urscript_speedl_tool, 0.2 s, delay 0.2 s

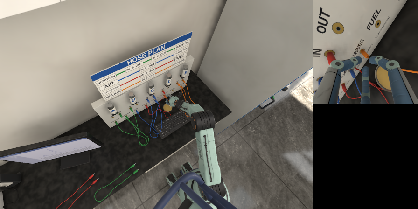R 117 1116 647, -40 64 65, 34 77 -54, 21, tips 0 -20 147, 16 9 147, -16 9 146. Base. Camera 1216, 1 89 46, 100 -1 0

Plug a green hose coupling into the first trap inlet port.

speedl(in_tool([0.001, -0.008, -0.026, 0.00, 0.00, 0.00]), a=5)
rq_move(206)
set_thumb([0.000, 0.000, 0.000])
set_index([0.000, 0.000, 0.000])
set_middle([0.000, 0.000, 0.000])
set_base([0.000, 0.000, 0.00])
